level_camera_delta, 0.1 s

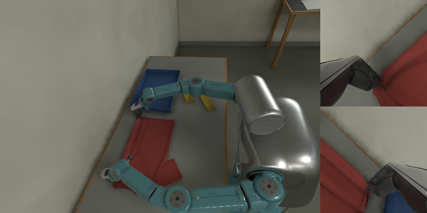R -257 935 824, 0 100 -1, -97 0 22, 0, tips 16 38 125, 22 50 126, 3 46 123. L -356 935 395, 0 100 0, 97 0 -23, 0, tips 16 -35 126, 22 -50 125, 7 -51 126. Base. Camera 962, -9 72 69, 99 12 0

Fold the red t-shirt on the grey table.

R498502501500500500500t504535481i496476487m502494496 L498503501500500501499t504460480i496525487m498512493 B500500500
